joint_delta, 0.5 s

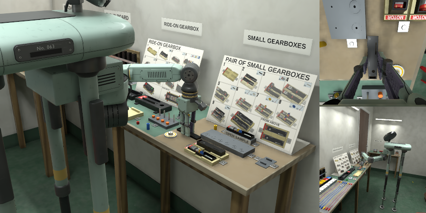R joints -68 91 85 123 87 94 35, 629 46 21, 0 0 -100, -100 0 0, 24. Torso joints 615. Base. Camera -261 -836 628, 59 71 -37, 77 -64 -1

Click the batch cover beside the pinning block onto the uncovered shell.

R539544433538422524413491 B500500500
